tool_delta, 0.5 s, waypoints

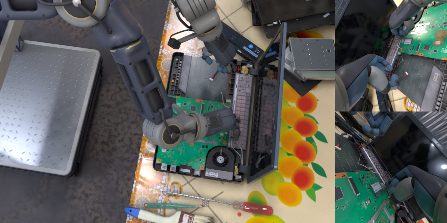R 136 903 293, 40 91 11, 88 -42 24, 0, tips 17 37 67, 14 41 105, 5 37 62, -8 34 56. L 101 863 436, -10 99 7, -81 -12 58, 8, tips 15 -25 90, 15 -54 92, 6 -37 62, -8 -34 55. Camera 936, -2 94 34, 100 2 0

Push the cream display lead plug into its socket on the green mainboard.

R505498507501501500500t500500500i500498500m500500500r500500500 L500500500500500500499t500500500i500500499m500500500r500500499
